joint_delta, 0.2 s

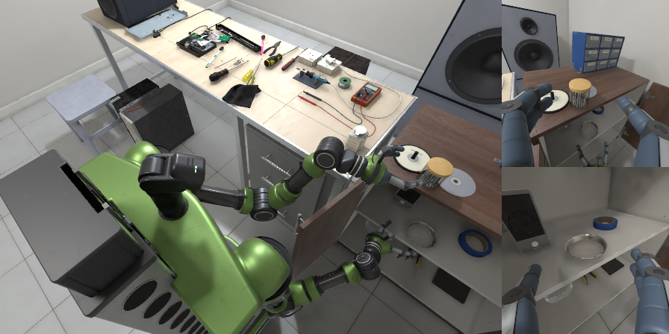R joints 31 4 109 -129 56 -128, 634 -471 510, 81 -49 -32, -50 -86 4, 126, tips 0 -75 146, 12 73 147, -12 74 147. L joints -46 58 96 30 -75 84, 581 -343 938, 80 -56 -19, -58 -82 0, 96, tips 0 58 145, 12 -56 147, -12 -56 147. Torso joints 119. Camera -48 -347 1583, 41 43 -80, 68 -73 -4

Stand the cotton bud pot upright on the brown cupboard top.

R501475590457567608500t500500500i500500500m500500500 L500500499500500500501t500501500i500500500m500500500
